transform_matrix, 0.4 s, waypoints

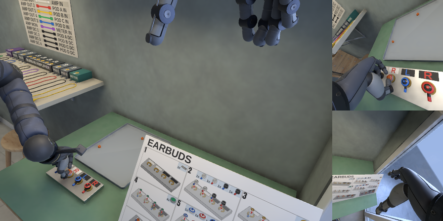R 480 -100 582, 0 0 -100, 100 0 0, 96, tips 15 -12 123, 21 106 124, 4 106 125, -13 107 122, -28 104 102. L 260 333 32, 0 0 -100, -26 -97 0, 6, tips 17 -32 106, 18 -62 108, 7 -44 73, -10 -40 65, -21 -39 58. Base. Camera 350 -301 618, 35 80 -49, 93 -37 6
right matrix: 0.001 1.000 -0.001 0.480 1.000 -0.001 0.000 -0.100 0.000 -0.001 -1.000 0.582; gripper: 0.096; thumb: 0.015 -0.012 0.123; index: 0.021 0.106 0.124; middle: 0.004 0.106 0.125; ring: -0.013 0.107 0.122; little: -0.028 0.104 0.102
left matrix: 0.965 -0.262 0.001 0.260 -0.262 -0.965 -0.003 0.333 0.001 0.003 -1.000 0.032; gripper: 0.006; thumb: 0.017 -0.032 0.106; index: 0.018 -0.062 0.108; middle: 0.007 -0.044 0.073; ring: -0.010 -0.040 0.065; little: -0.021 -0.039 0.058
base: 0.000 0.000 0.000

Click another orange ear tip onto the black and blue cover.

right matrix: 0.001 1.000 -0.001 0.480 1.000 -0.001 0.000 -0.100 0.000 -0.001 -1.000 0.581
left matrix: 0.968 -0.252 0.002 0.260 -0.252 -0.968 0.003 0.335 0.002 -0.003 -1.000 0.046; gripper: 0.008; index: 0.017 -0.062 0.108; middle: 0.006 -0.044 0.074; ring: -0.010 -0.040 0.066; little: -0.021 -0.039 0.059
base: 0.000 0.000 -0.001
